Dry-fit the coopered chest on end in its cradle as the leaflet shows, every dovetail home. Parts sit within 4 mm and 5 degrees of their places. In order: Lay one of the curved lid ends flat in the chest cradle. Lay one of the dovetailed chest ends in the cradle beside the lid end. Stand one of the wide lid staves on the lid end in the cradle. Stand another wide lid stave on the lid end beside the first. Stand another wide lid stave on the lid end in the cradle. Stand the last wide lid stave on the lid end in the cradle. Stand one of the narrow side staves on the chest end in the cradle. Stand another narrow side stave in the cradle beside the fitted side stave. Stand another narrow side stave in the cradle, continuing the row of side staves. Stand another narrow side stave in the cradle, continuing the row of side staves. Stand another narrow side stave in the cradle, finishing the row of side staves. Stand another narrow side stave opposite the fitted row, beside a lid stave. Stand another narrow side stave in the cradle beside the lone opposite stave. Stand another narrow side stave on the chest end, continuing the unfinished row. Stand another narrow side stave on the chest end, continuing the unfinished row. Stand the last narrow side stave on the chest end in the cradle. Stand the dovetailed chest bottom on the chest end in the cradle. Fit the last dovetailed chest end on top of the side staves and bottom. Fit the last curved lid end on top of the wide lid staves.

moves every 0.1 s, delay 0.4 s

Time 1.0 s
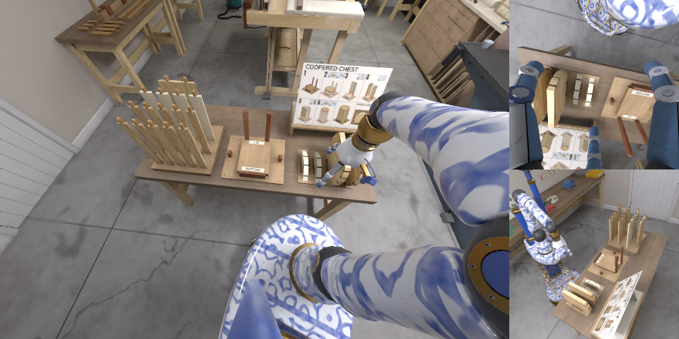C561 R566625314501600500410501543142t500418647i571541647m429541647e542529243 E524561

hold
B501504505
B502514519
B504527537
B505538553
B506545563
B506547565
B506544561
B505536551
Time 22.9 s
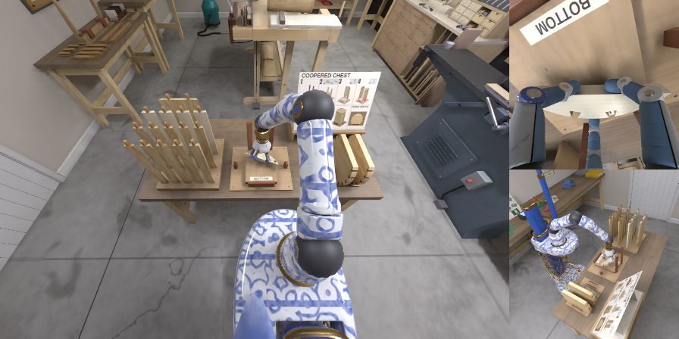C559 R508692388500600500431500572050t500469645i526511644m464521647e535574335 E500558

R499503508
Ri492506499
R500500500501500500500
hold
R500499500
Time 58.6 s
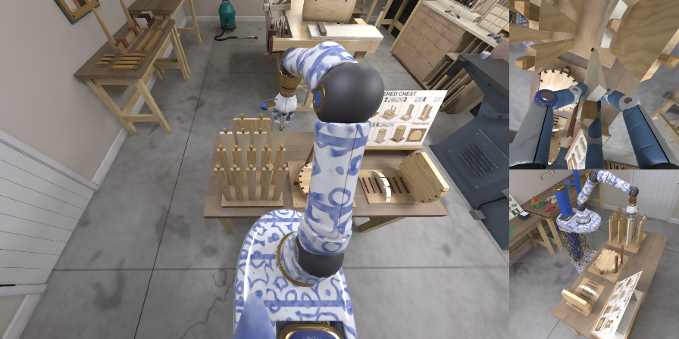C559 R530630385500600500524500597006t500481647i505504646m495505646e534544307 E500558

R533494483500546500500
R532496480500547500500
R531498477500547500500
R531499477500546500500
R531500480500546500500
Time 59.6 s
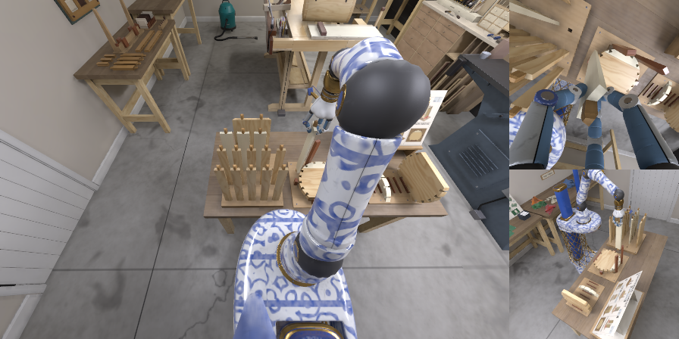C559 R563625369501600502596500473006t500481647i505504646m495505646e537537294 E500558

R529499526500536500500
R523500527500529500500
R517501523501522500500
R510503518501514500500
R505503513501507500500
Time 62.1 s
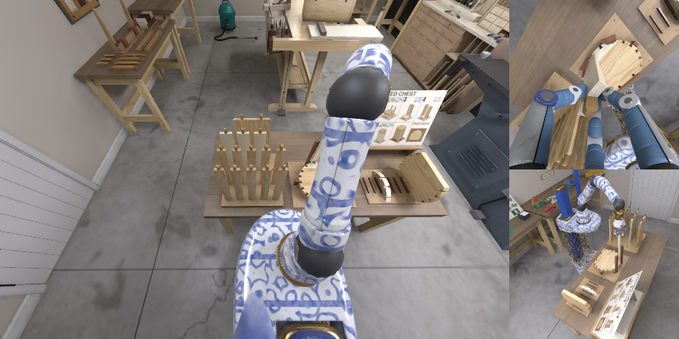C559 R588627384506600505520504402006t500481647i505504646m495505646e541548313 E500558

R500502500
hold
R500501499
hold
hold
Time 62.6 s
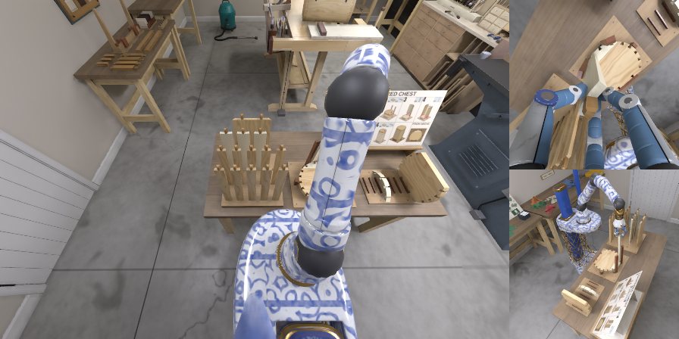C559 R588628384507600505520503402006t500481647i505504646m495505646e541548313 E500558

hold
hold
R501500501
hold
R500502500
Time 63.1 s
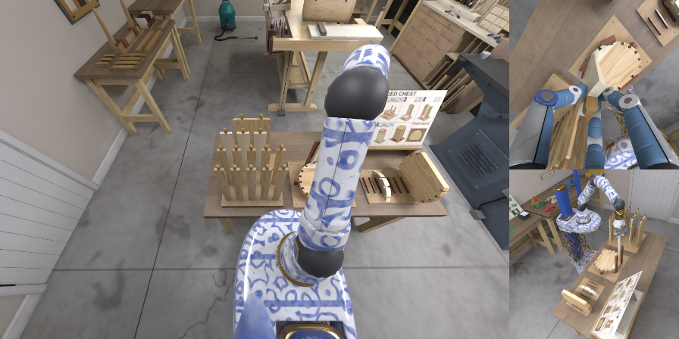C559 R588628384507600505520503402006t500481647i505504646m495505646e541548313 E500558

R500503499
R500503500
R500504500
R500506501
R499508501
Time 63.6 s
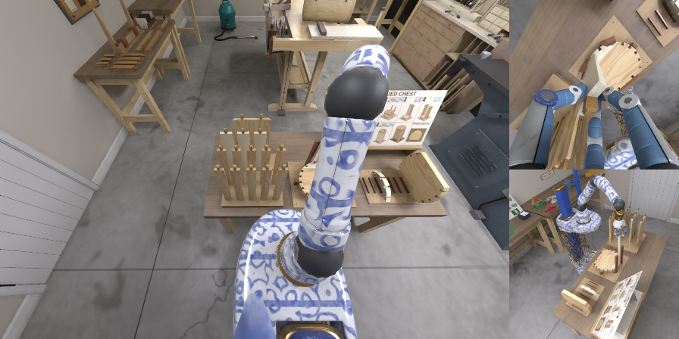C559 R588629384507600505520503402006t500481647i505504646m495505646e541549313 E500558

R499510502
R499510502
R500509502
R500508502
hold
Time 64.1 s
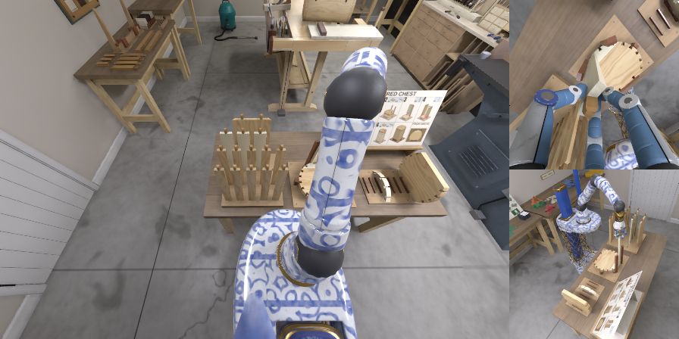C559 R588632384507600505520503402006t500481647i505504646m495505646e541550315 E500558

hold
hold
Ri482488486m517488487
Rt500510495i492494493m508494493
Rt500494498i512505499m488505499
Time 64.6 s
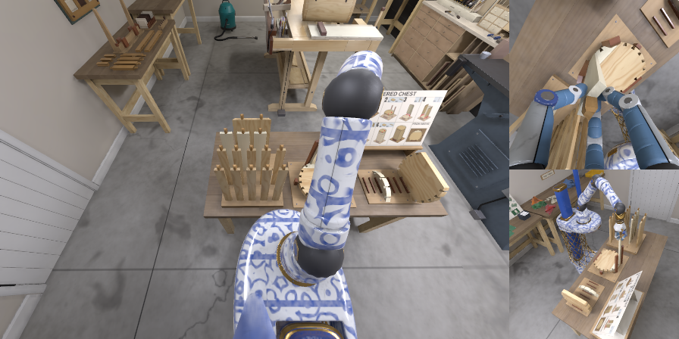C559 R588635385507600505520504402006t500481647i505504646m495505646e541551316 E500558

Rt500483500i525513501m475513501
Rt500481500i526513502m474513502
Ri521511502m480511502
Rt500495500i510505500m491505500
Ri503502500
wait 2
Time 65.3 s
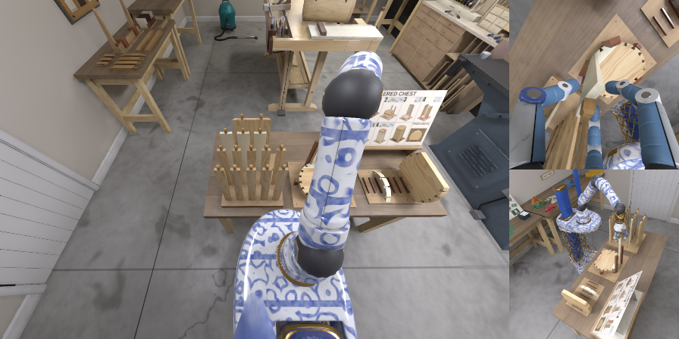C559 R588636385507600505520503402053t500463647i529516647m471517647e541551316 E500558

hold
R500499500
R500497500
R500486500
R499473500500499500500
R495458499500494500500
R487452499500487500500
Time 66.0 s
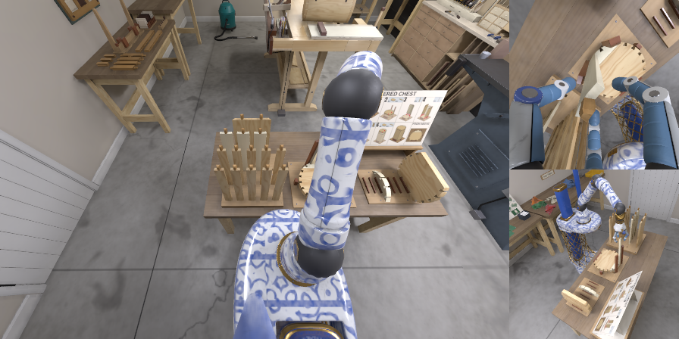C559 R588636385507600505520503402058t500463647i532518647m468519646e541551316 E500558

R472468499500471499500
R457490499500456498500
R449501499500449498500
R449502499500448498500
R449502499500448499500
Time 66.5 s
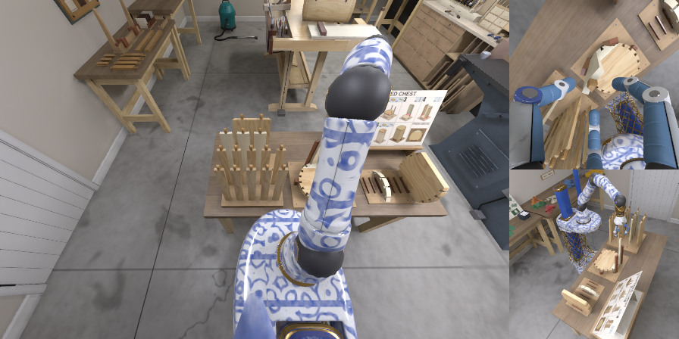C559 R584618385507600506533504406058t500463647i532518647m468519646e539546309 E500558

R449502500499448499500
R449502499499448498500
R450503499498448498500
R449502499498448498500
R449502500498448498500
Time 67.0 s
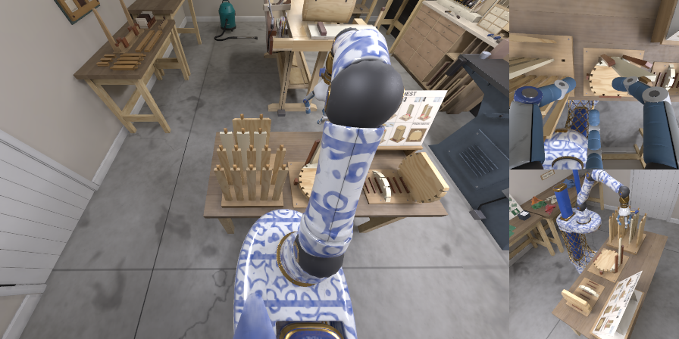C559 R558618386502599510596501471058t500463647i532518647m468519646e535540301 E500558

R449504500498448498500
R451506500498448498500
R452510500497449498500
R455512500497452498500
R465512500498462499500
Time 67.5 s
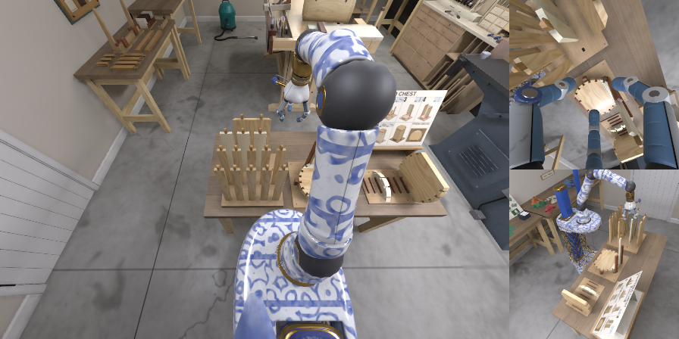C559 R531619386499600506579497561058t500463647i532518647m468519646e531541302 E500558

R475509499499473499500
R488504500499486500500
R496501500
R500500500500500500500
hold
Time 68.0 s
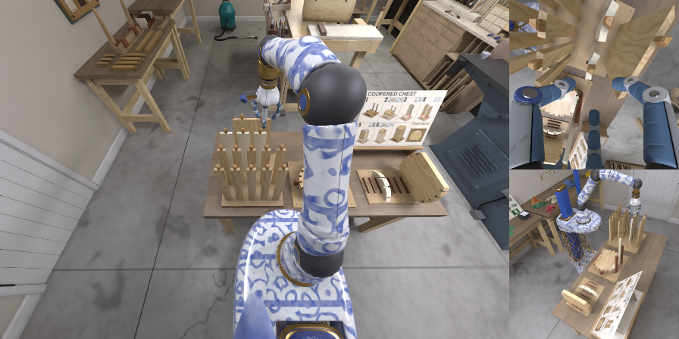C559 R507625386500600500505500600058t500463647i532518647m468519646e526545308 E500558

R501502500t500503500i497498500m502499500
R501512500t500505500i495497500m504498500
R501523500
R500531500t500505500i495497500m504498500
R501536500t500505500i495497500m504498500
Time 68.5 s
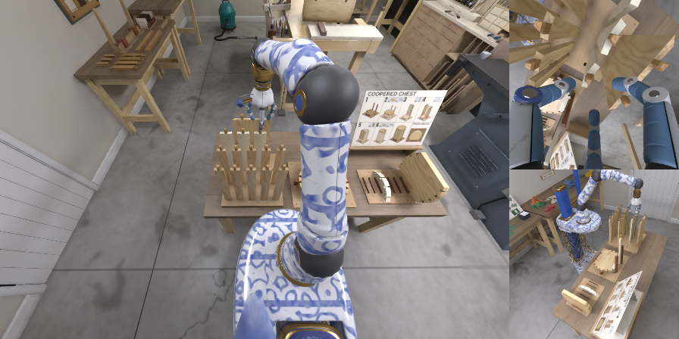C559 R506625386500600500501500600058t500463647i532518647m468519646e526545309 E500558

R501533501501501500500t500505500i495497500m504498500
R501527500t500505500i495497500m504498500
R500515500t500505500i495497499m504498500
R500505500t500505500i495497499m503497500
Rt500505500i495497500m503497500
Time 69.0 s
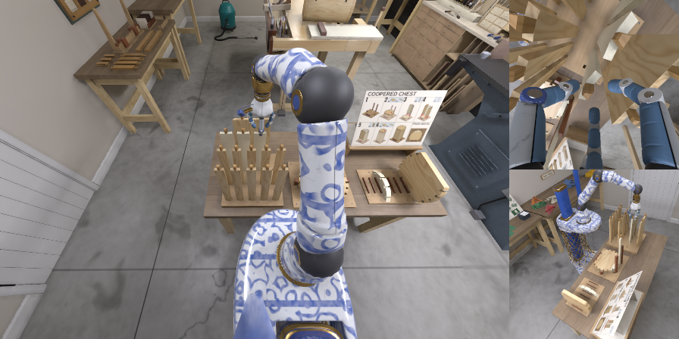C559 R506640386500600500502500600044t500470646i525514647m473516646e525548312 E500558

R500500499t500505500m503498500
Rt500505500i496498500m504498500
Rt500505500i495497500m504498500
Rt500505500m504498500
Rt500499500i496497500m504498500
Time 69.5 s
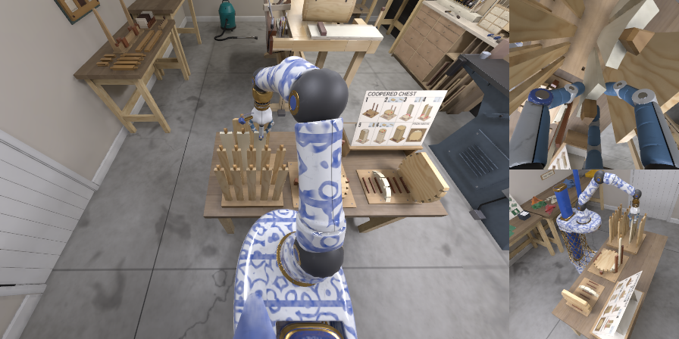C559 R506645386500600501502499600029t500478646i518510647m478512646e525549313 E500558

Rt500499499i495497499m504498500
Ri495496499m504497500
Rt500501500i495496500m504497500
Rt500501500i496497500m504497500
Rt500501500i495497500m504497500
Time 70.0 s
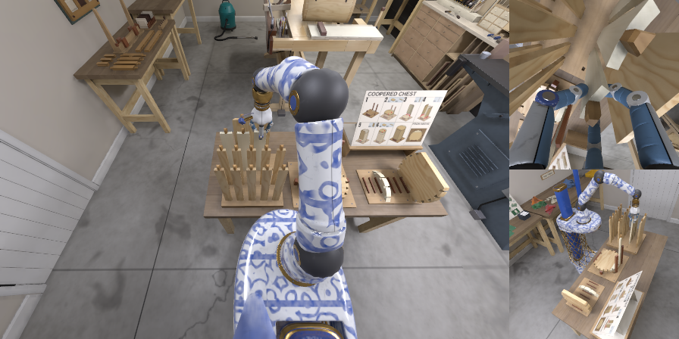C559 R506645386500600501502499600020t500481647i513508647m483510647e525549313 E500558

Rt500500499i494496499m505497499
Rm505497499
Rm505497500
Rm504497500
Rt500501500m505497500
